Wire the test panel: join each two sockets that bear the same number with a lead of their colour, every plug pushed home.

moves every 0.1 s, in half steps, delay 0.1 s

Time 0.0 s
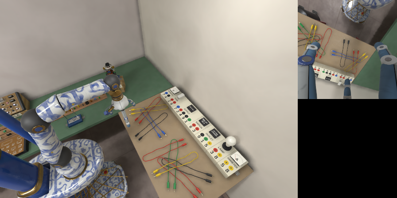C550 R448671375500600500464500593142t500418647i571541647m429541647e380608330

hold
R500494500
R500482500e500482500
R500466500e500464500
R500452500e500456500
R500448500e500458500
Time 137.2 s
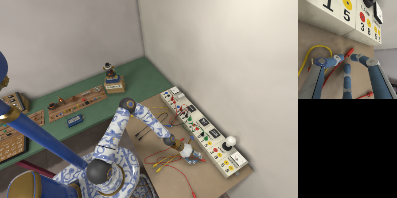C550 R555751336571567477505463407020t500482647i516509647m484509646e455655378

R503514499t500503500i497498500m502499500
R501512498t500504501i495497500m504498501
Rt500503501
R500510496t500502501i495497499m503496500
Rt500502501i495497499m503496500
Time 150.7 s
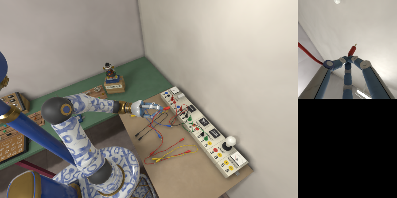C550 R501653365599499483511428568000t500495647i506505649m494506648e411593330

R550550516470482543500t500510495i487491491m512491492
R551550519470482543500t500511494i485490490m513490491
R553548520468484542500m514490490e522498501
R555548521468484542500e519504515
R557548520470484543500t500508497i490493494m510492494e523508524
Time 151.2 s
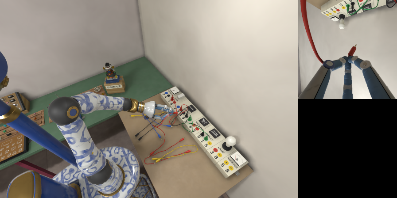C550 R515669371594534493522459589000t500495647i505505648m494506648e419591328

R559546521470484543500
R560546524470482543500t500508496i489492493
R563550526470482543500t500509495i487491492m512491492
R566550525470484541500t500510494i486490491m513490491
R570550527470484541500t500511494i485490490m514490491
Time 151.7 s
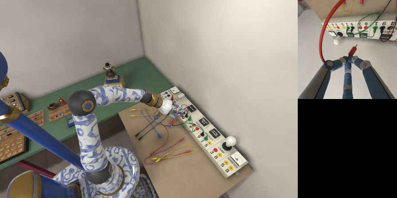C550 R531683377575566491517495598000t500495648i506505649m494506648e430596339

R572550531470482541500
R576552533470482541500
R583552537474486534500m514490490
R590550541479488530500
R583560537487492520500
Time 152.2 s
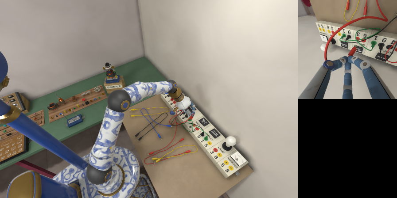C550 R552698387551584479500525597000t500495647i506505649m494505648e459611351

R568576531496496507500i485490490
R540582522
R513584510
R492566502
R479540500
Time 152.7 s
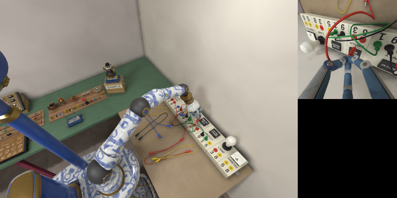C550 R564719392546586477496528596000t500495647i506505649m494505648e476635359

R479518500
R488504500t500509496i488492493m511492493
R494500499t500507497i491493495m508494495
hold
R500500500m508493495
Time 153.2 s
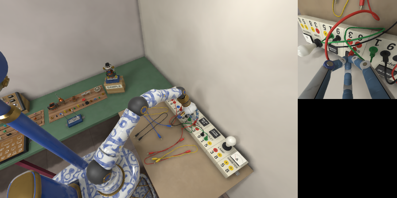C550 R560722392546586477495528596000t500495648i506505649m494506648e474634360

hold
hold
R496504500503500495500
R493510501505500487500
R493514501505500482500
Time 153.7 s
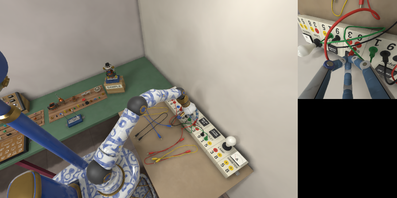C550 R560723393549585478496527596000t500495648i506505649m494506649e473634360

R493514501505500482500
R496510500504502489500
R497506501502502492500
hold
hold
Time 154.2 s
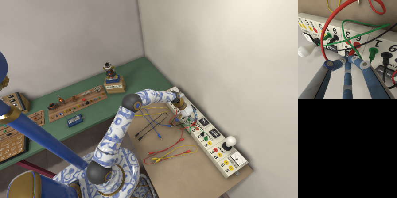C550 R559726393558579481500524597000t500495648i506505649m494506649e466633364

R500500500
hold
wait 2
R503502499
R505504498
R504504500
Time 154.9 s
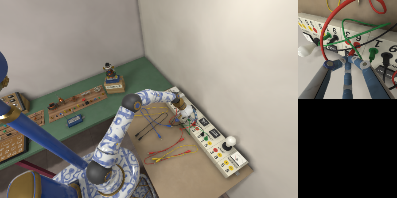C550 R559726393558579481500524597000t500495648i506505649m494506649e466633365

R504504500
hold
R502506501499500497500
R497510501498500495500
R493512501499500493500
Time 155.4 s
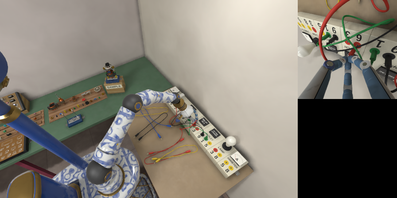C550 R560728393559578481500524597000t500495648i506505649m493506649e467635365

R493508501m509493494
R496504500499500497500t500508496i489492493m511493494
R498504499t500509495i488492492m512492493
Rt500510494i487491491m513491492
Rt500511494i486491491m514491491
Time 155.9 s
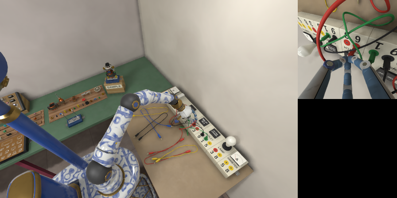C550 R559728393562576480501524597000t500495648i506504649m493505649e464635367

Rt500512494i485490490m515491490
Rt500511494i486491491m514491491
R500508500t500509496i489493494m511493494
R500512500
R500512500500500504500i489493493
R500514500500498509500m512494493
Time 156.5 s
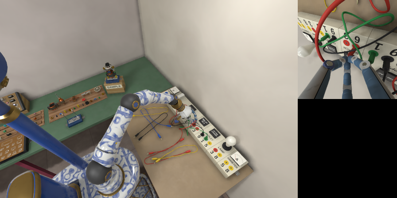C550 R559729393562576480501524597000t500494648i506504649m493504648e464636367

R498512499501498519500t500511495i487492492m513493493
R498512499501498530500t500512494i486491491m514493492
R500512500502498533500m515493491
R497514501502498529500t500512493i486491491m517492490
R497520501501498519500t500513493i485490490
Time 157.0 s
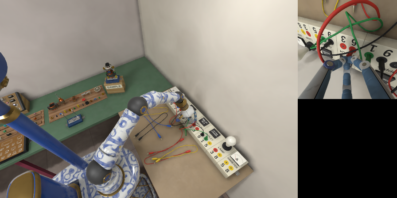C550 R558731393545587482494523597000t500495648i504504648m492503648e473635361

R500522500t500514492i484489488m519491488
R501524498t500515492i483488488m520491488
R504528497t500513493i485489490m517493490
R504530497t500509495i491493494m512497494
R504530497
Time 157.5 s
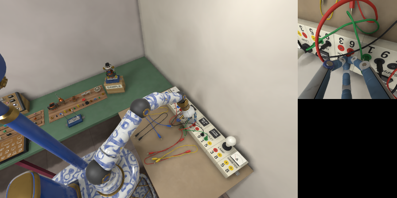C550 R558732394542589483493522597000t500494648i504504648m492501648e477637359

R504530497500500504500t500509496
hold
hold
R505516496
R505504496m512497495
R504502497t500504497i496495495m507500496
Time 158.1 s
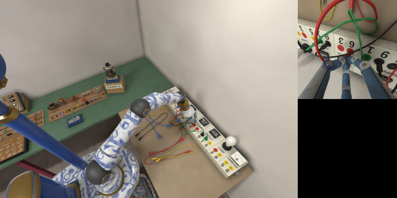C550 R557732394541589483493522597000t500494648i504505648m491500647e477637359

R502500497t500495499i505500498m499504499
R501494498t500488499i511504499m493508500
R497488501t500488499i512505499m493508500
R497488501t500489500i511505500m494506500
Rt500495500i508504500
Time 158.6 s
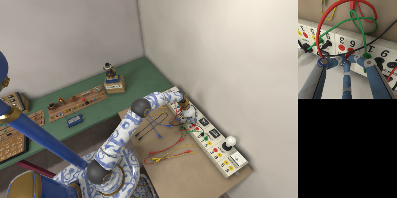C550 R557730393540590483492522597017t500483646i514508646m485507646e477635358

Rt500499500m499501500
Rt500502500
Ri501500501
hold
R498494499i499499501
R488470498
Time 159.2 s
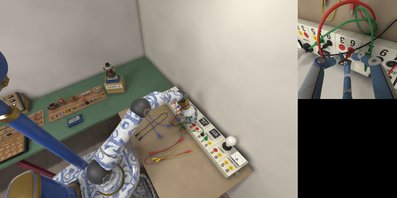C550 R557730393540590483492522597023t500482646i519511647m484509646e477635358

R473444492501500503500i498499500
R454436477503494515500
R440444460503488531500i498499499
R435462448504484541500
R435478444503482548500i499500500
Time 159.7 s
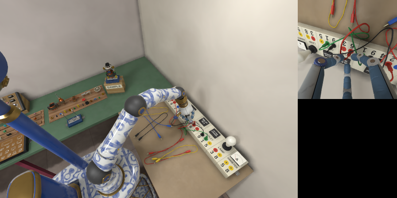C550 R548718389531594486486519597021t500482646i517509647m484509646e474621350

R436492442504482550500
R440502444505482553500
R441508445505480553500
R442512447507480554500
R444518448507480554500
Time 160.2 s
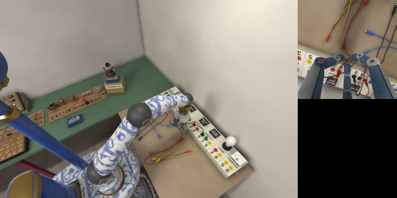C550 R529716373488599492464503593021t500482646i516509647m484509646e481615334

R444524448506480551500
R445532451506482551500
R442540452506482551500
R443552455505482549500
R443562459505482544500
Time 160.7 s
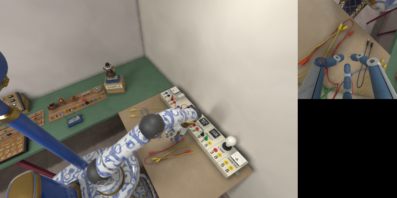C550 R512723360445583491452478585021t500482646i516509647m484509646e492624326

R450564470503488531500
R460564478501494519500
R471552486
R481536494e504514509
R490520497500500500500
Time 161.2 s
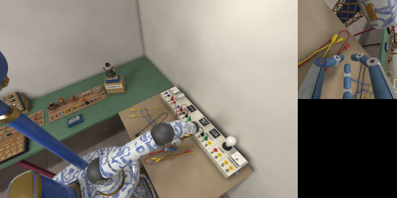C550 R498740352427567487452463579021t500482646i516509647m484509646e501639326

R497510501
R500502500
hold
hold
hold
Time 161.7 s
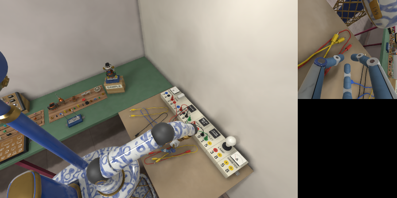C550 R497742352427567487452463579021t500482646i516509647m484509646e501639326

R483502497501500494500t500496500i503502500m497502500
R466504495502500488500
R456506492504502480500
R450510491505502475500
R447514489504502472500
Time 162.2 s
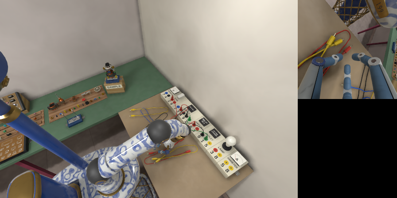C550 R490743350435575489448467579028t500478646i519511647m481511646e498632325

R447518489503502474500
R453522490503502483500
R463524493502500492500
R475524495
R486522497
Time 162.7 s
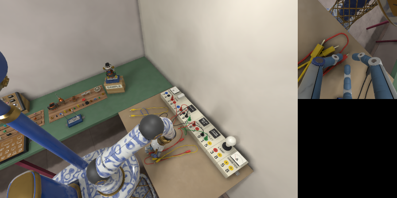C550 R478750348448585492444473578028t500478646i519511647m481511646e491622325

R494518499
R497512498
hold
R500502500t500499501
Rt500501501i497498500m502499500
Rt500506501i495497500m507496500
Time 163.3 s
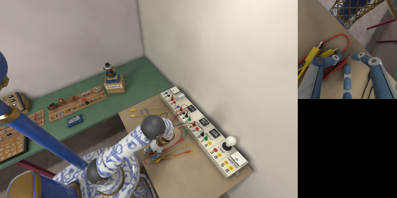C550 R476753348448585491444474578027t500479646i519511647m481511646e492624326

Rt500504501m504498500
Rt500504500i495497500m504498500
Rt500502500i497498500m502499500
Rt500503499i496497498m505497498
Rt500501500i498499500m502499500
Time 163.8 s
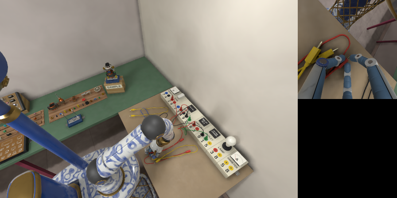C550 R476753348448585491444474578014t500485646i513507647m486508647e493625326

Rt500501500i497499499m502499499
Rt500503499i496498498m503498498
hold
Rm503498499
R498500503i499499500
R499500506
